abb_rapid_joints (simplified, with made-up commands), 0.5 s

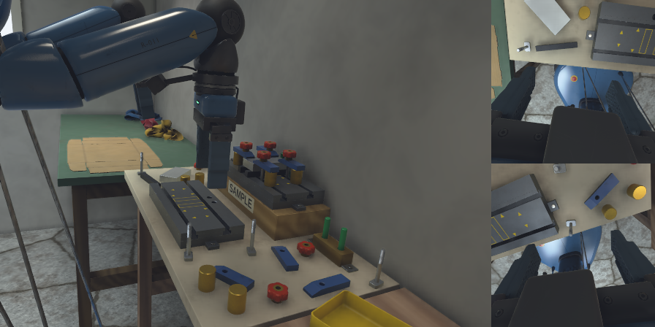R joints -5 -12 124 0 -113 15, 349 -191 878, 0 0 -100, -17 -98 0, 94. L joints -6 -21 138 0 -108 1, 322 189 918, 17 -1 -99, -9 -100 0, 94. Torso joints 712. Base. Camera 141 -702 1046, 45 85 -27, 89 -45 8
T_ROB_R: MoveAbsJ [-5.1,-11.6,124.2,0.2,-112.6,15.2], v10, fine, tool0;
T_ROB_R: g_MoveTo 94.0;
T_ROB_L: MoveAbsJ [-6.4,-20.5,138.2,-0.2,-107.8,1.3], v10, fine, tool0;
T_ROB_L: g_MoveTo 94.0;
Set_torso [711.7];
Set_base [0.0,0.0,0.0];

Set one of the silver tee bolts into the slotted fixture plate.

T_ROB_R: MoveAbsJ [-5.1,-11.3,124.9,0.2,-113.5,15.2], v80, fine, tool0;
T_ROB_L: MoveAbsJ [-6.4,-20.1,138.7,-0.2,-108.8,1.2], v80, fine, tool0;
Set_torso [670.0];
Set_base [0.1,0.0,0.0];
